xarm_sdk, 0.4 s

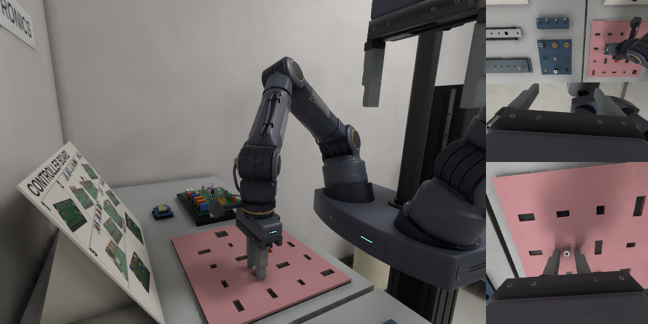R 488 69 15, 0 0 -100, 10 -100 0, 28. L 392 291 358, 0 0 -100, 0 -100 0, 110. Base. Camera 686 510 347, -35 -91 -21, -94 35 1
right.set_servo_cartesian([487.8, 69.4, 15.2, 179.9, -0.2, 5.7])
right.set_gripper_position(215)
left.set_servo_cartesian([391.8, 290.7, 357.5, 179.9, 0.1, 0.0])
left.set_gripper_position(850)
base.move(0.0, 0.0, 0.0)

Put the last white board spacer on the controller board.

right.set_servo_cartesian([487.7, 69.5, 15.1, 179.9, -0.2, 5.7])
right.set_gripper_position(0)
left.set_servo_cartesian([391.9, 290.8, 357.5, 180.0, 0.1, 0.0])
base.move(0.0, -0.1, 0.0)
